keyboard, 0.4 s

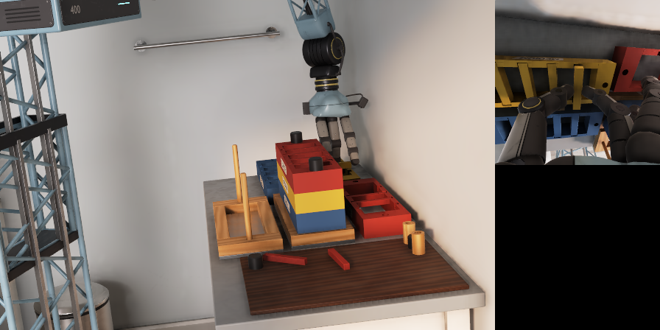R 174 462 1873, 0 99 -14, 10 -14 -98, 13, tips 0 -19 176, 30 115 165, 0 17 178, -30 114 166. Base. Camera 537, -2 24 97, 100 9 0

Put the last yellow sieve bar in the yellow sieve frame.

> f3 w1 x13
